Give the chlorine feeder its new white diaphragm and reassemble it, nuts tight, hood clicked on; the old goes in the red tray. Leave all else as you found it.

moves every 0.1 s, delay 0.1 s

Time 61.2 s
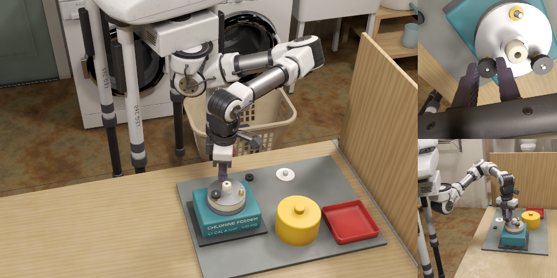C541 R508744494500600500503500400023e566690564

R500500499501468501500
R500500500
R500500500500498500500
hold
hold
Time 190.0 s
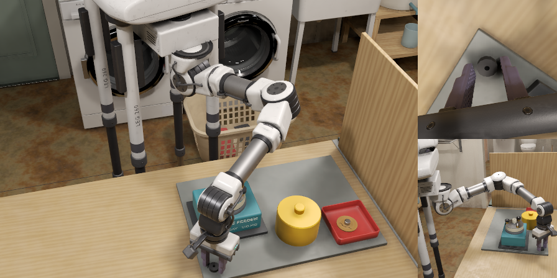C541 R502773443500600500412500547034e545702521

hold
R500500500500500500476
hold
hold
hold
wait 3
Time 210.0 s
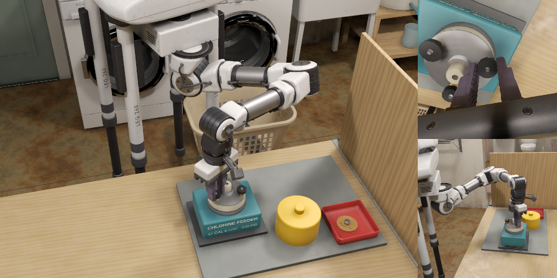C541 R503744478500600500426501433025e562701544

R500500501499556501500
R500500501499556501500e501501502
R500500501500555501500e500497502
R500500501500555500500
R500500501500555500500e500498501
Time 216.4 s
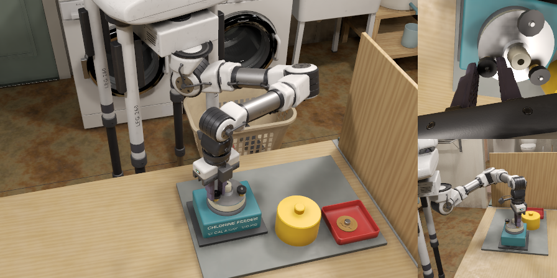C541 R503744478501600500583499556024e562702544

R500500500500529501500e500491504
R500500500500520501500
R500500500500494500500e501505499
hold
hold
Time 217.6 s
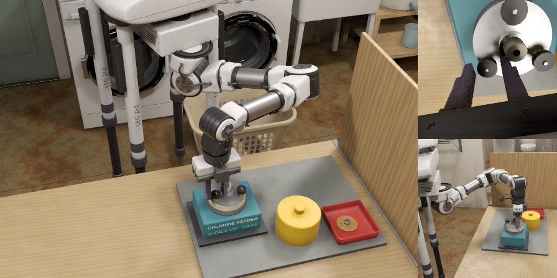C541 R503744478500600500594500535031e562702544

hold
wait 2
R500490500500498500500
R501481500500495500513
R508483500500493500500
R518491499500493500500
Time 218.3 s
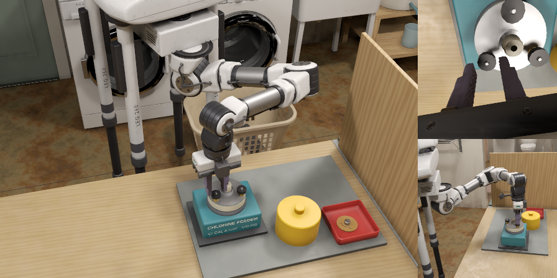C541 R504739478500600500592500540031e562700544

R533497498500492500500
R545501498500492500500
R553503498500492500500
R555504498500492500500e508492527
R556505498500492500500e506489526
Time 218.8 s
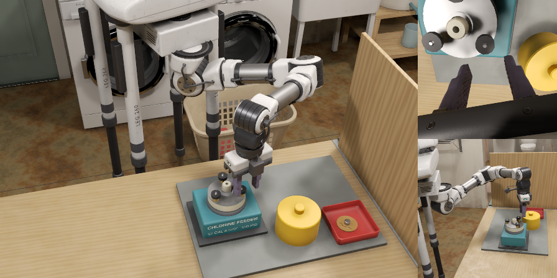C541 R525739477500600500585500553044e566701553

R555506498500492499500
R554508498500493499500
R550510498500493500500
R537510499500492500500
R524511499500492499500
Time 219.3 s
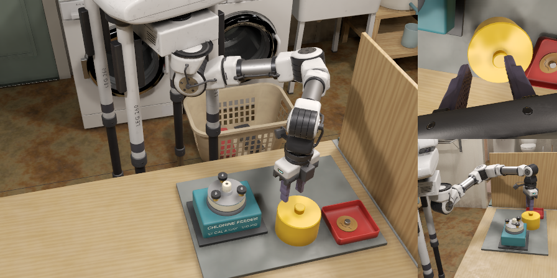C541 R554743476499600500577500564044e569701563

R511515499500492499500
R503517499500492500500
R499511500
hold
R500500500
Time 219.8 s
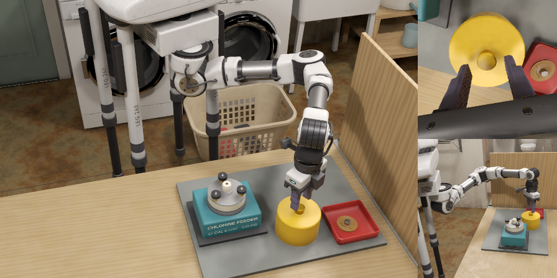C541 R558749476500600500569500573044e570704564

hold
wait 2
R500506499
R500512498
R500516499
R499515500
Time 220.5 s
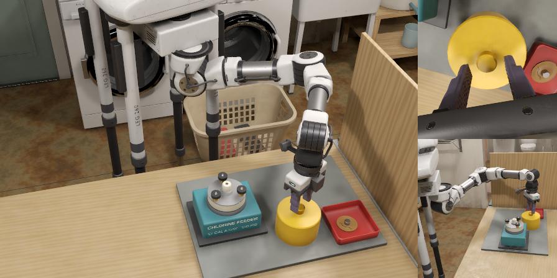C541 R558752476500600500569500573044e570705564

R499509500
R500503500
hold
R500500500500500500468
hold
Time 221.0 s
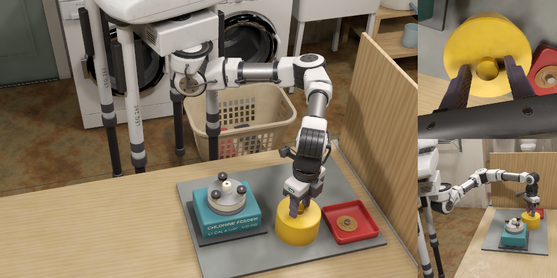C541 R558756476500600500569500573044e571707564

hold
hold
hold
hold
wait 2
R500488500
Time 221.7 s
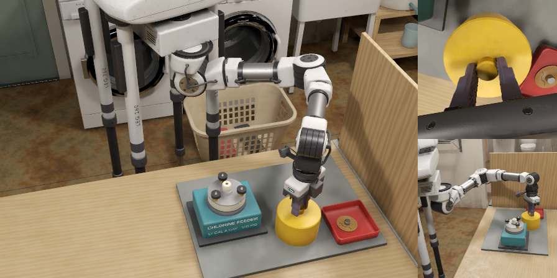C541 R558756476500600500569500573026e571707564

R500475500
R496461501
R492453502
R484450503
R477452505
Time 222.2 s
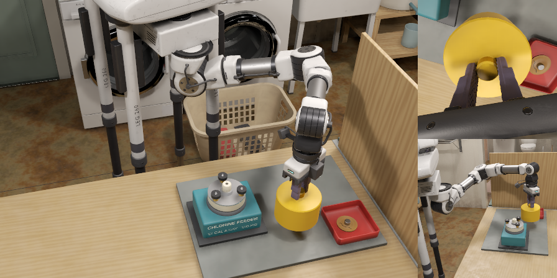C541 R554735476500600500569500573026e568697563

R469458507
R462464508
R456472509500500500500
R452480509
R449488510
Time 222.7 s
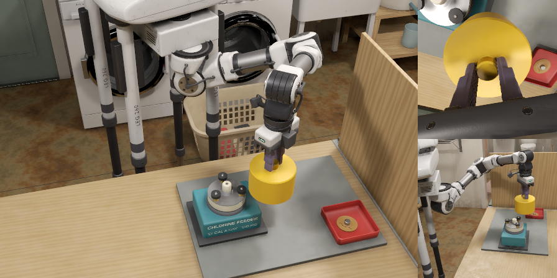C541 R535719480500600500569500573026e564688562

R449494510
R454499509e492489494
R463503508
R477508505
R489510502
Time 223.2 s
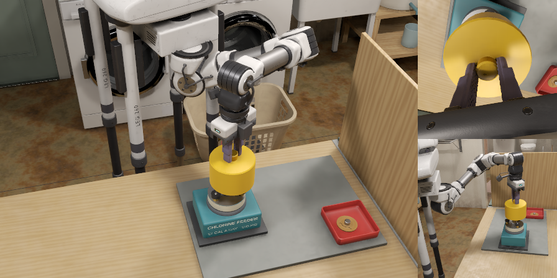C541 R512717485501600500569500573026e560681558

R497507500
hold
R500500500
hold
R500501500
R501505499
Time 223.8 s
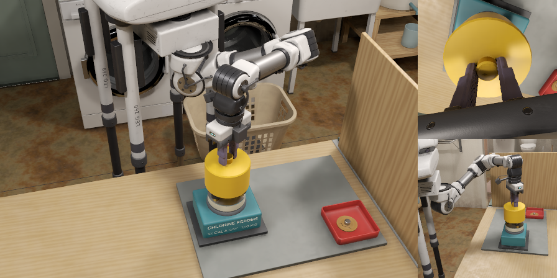C541 R510720485500600500569500573026e560682557

R501510499
R501514499
R501515500
R500520500
R500525500
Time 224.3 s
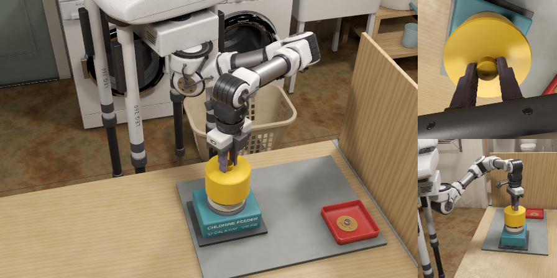C541 R511727485500600500569500573026e561685557

R500524500
R500521500
R499516500
R499513500
R500512500
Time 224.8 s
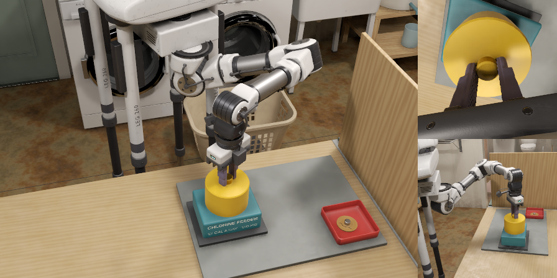C541 R510738485500600500569500573026e564690557

R500515499
R501515499
hold
hold
R501507499
R501499499
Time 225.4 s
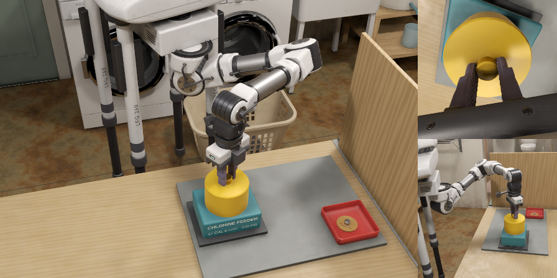C541 R510738485500600499568500573026e564690557

R501498499
R501497499
hold
hold
R501499499
R501500499500500500534
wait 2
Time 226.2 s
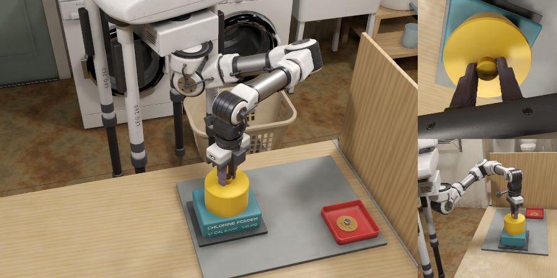C541 R510738485500600500568500573026e564690557

hold
hold
hold
R500500500
hold
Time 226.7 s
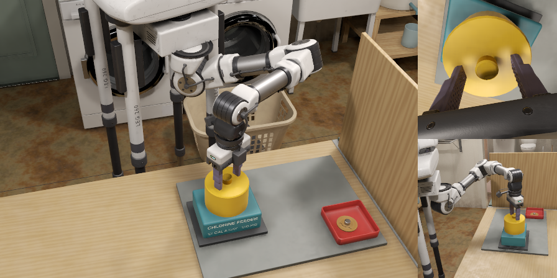C541 R511738485500600500568500573060e564690557

R500499500
R500489500
R500478501
R498467507e494482507
R496461516
R493466528
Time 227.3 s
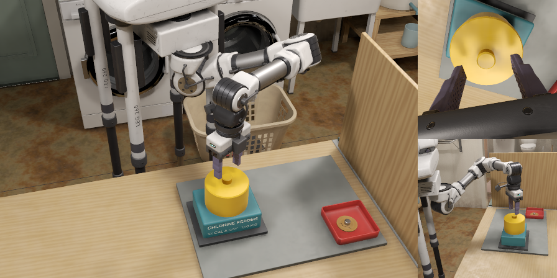C541 R510725488500600500568500573060e562684560

R491476536
R492485532
R494491523500500500500
R497496512
hold
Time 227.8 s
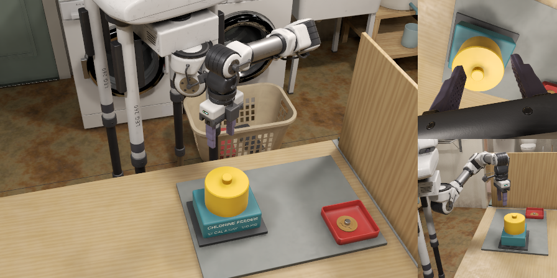C541 R506717501500600499569500573060e562681568

hold
hold
hold
hold
hold
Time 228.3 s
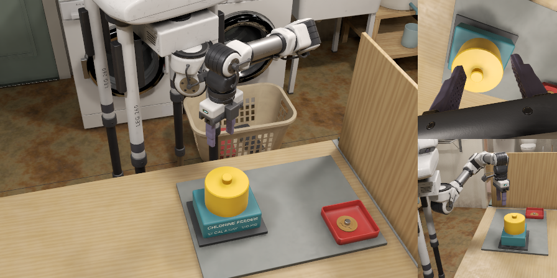C541 R506717502500600500569500573060e562681569

hold
hold
hold
hold
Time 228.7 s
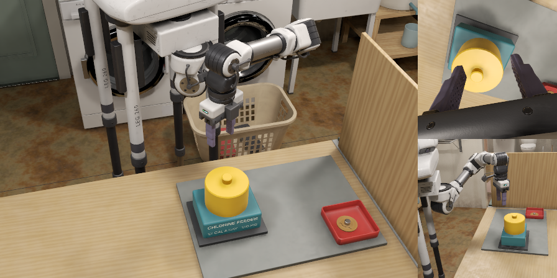C541 R506717502500600500569500573060e562681569

hold
hold
hold
hold
hold
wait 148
done
